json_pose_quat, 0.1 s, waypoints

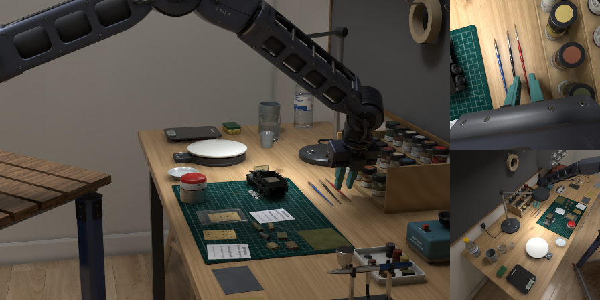R 699 668 783, -30 30 -91, 70 71 0, 17. Camera 1323 -828 1330, -52 81 -28, 84 54 0
{"arm": {"position": [0.699, 0.668, 0.783], "rotation": [0.199, -0.369, -0.904, -0.082], "gripper": 0.017}}

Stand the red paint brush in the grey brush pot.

{"arm": {"position": [0.696, 0.671, 0.777]}}
